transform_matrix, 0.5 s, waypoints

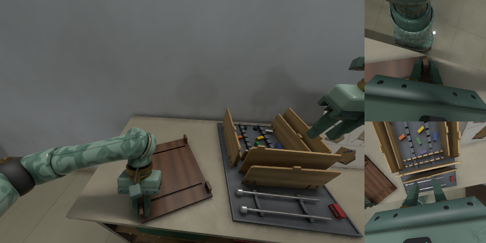R 427 -340 1045, 17 -2 -98, -11 -99 0, 34. L 334 120 816, -47 1 -88, 3 100 0, 19. Base. Head 0 39. Camera 207 0 1260, 78 0 -63, 0 -100 0
right matrix: 0.979 -0.106 0.174 0.427 -0.104 -0.994 -0.022 -0.340 0.175 0.003 -0.985 1.045; gripper: 0.034
left matrix: -0.882 0.030 -0.470 0.334 0.028 1.000 0.012 0.120 0.470 -0.003 -0.883 0.816; gripper: 0.019
base: 0.000 0.000 0.000
head: 0.002 0.681

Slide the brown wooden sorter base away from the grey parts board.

right matrix: 0.979 -0.106 0.174 0.427 -0.104 -0.994 -0.021 -0.341 0.175 0.002 -0.985 1.045
left matrix: -0.880 0.087 -0.467 0.338 0.078 0.996 0.039 0.115 0.469 -0.003 -0.883 0.817; gripper: 0.000
